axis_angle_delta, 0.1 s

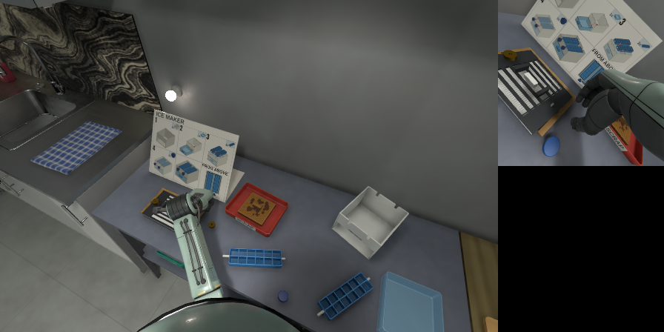R 640 1 74, 0 1 -100, 89 -46 0, 36, tips 19 29 149, 30 84 149, 8 83 149, -13 48 80. Base. Head -18 47. Camera 106 -25 881, 65 -21 -73, -31 -95 0

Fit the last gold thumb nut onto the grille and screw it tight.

position: -2.0 -2.4 -1.1; rotation: -0.64 0.20 -0.74 0.8; gripper: 3.6; thumb: -0.1 -0.1 0.0; index: 0.0 0.0 0.0; middle: 0.0 -0.1 0.0; ring: 0.0 0.0 0.0
base: 0.0 0.0 0.0
head: 0.1 0.0
